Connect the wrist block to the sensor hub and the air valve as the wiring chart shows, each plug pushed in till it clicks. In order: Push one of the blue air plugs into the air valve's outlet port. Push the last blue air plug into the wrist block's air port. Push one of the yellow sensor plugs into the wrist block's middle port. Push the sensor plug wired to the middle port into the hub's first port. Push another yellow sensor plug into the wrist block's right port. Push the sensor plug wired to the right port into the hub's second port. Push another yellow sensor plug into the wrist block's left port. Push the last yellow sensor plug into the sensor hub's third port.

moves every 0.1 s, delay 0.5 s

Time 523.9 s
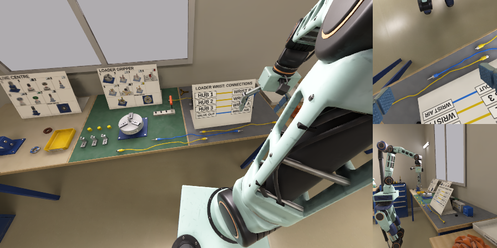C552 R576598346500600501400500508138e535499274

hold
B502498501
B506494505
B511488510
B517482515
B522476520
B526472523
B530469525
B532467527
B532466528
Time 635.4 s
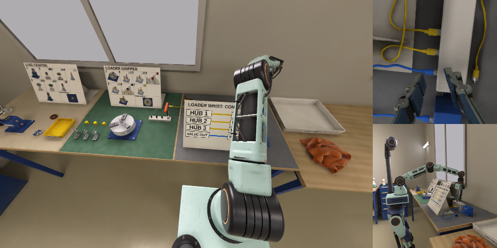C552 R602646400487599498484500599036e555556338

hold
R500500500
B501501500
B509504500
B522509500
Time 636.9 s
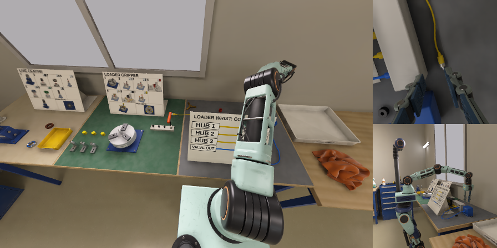C552 R613649399487599501509500600036e561560338

hold
R500502500
R498512501
R497523502500499500500
R496533502
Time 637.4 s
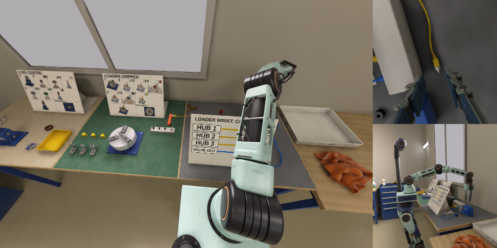C552 R613649399487599501509500600036e561560338

R495538502500499500500
R495536502
R496531501
R498522500
R498514500
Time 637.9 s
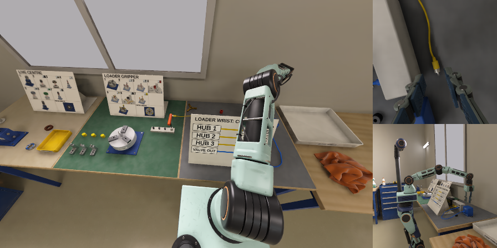C552 R612656400487599501508500600036e562564339

R499506500
hold
hold
R500500500500500500464
hold
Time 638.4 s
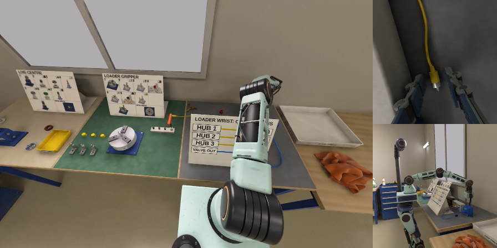C552 R610672400487599501508500600036e562572341

hold
hold
hold
hold
R500498500
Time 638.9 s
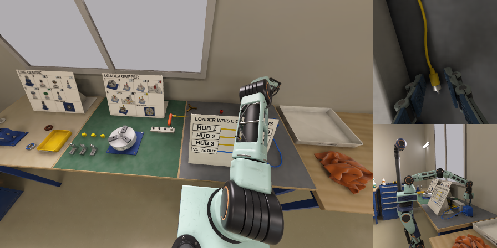C552 R609673400487599501508500600026e562572341

R501492500
R501484500
R501476500
R501475500
R501484500
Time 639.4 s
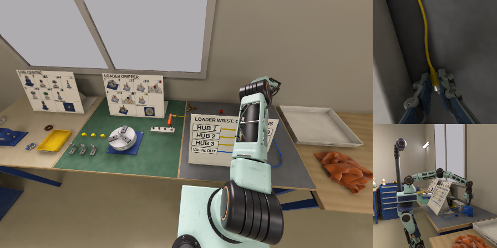C552 R609673400487599501508500600014e562571341

hold
hold
hold
R499489499500499500500e495495500
R497478497500496500500
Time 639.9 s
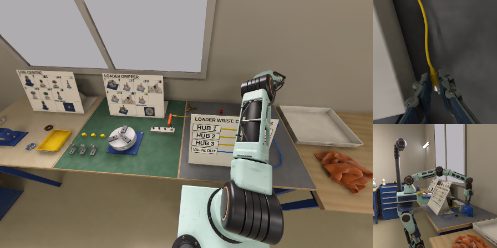C552 R610662401487599501508500600014e561566340

R490470493499490500500
R482470487497484500500
R473473480496477499500
R468480474495473499500
R468489469494472499500
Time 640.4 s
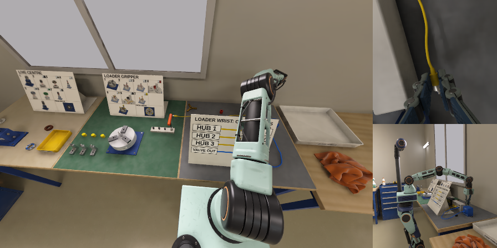C552 R609658400487599501505500600014e560563339

R469496464494471499500
R470502463494471498500
R470505465494470497500e464479488
R471510470495470497500e465484488
R474515475496471497500
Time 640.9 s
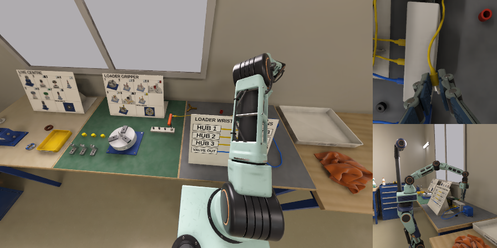C552 R595646388491599490463506593014e545546336

R477522484496471497500
R479527492497471497500
R482527498499473497500
R485523501500475499500
R490516502500481500500
